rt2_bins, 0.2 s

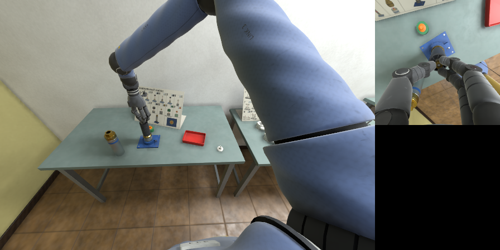R 810 79 210, -1 -1 -100, -74 -68 1, 5, tips 0 -15 176, 15 13 177, -15 12 178. Base. Head -16 41. Camera 139 -26 706, 72 -21 -66, -28 -96 0

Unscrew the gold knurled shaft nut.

0 127 129 128 129 127 211 255 128 128 128 128 128 128 128 128 128 128 128 128 128 128
